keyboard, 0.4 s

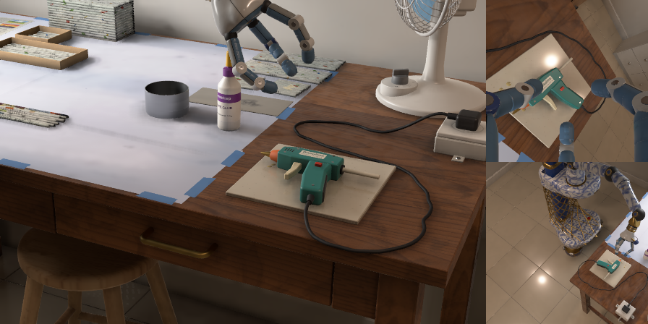R 72 367 1134, 65 72 -26, -10 -26 -96, 60, tips 0 -38 147, 33 19 146, -33 19 146. Camera 1282, 1 42 91, 100 -2 0

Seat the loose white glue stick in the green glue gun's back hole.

esc
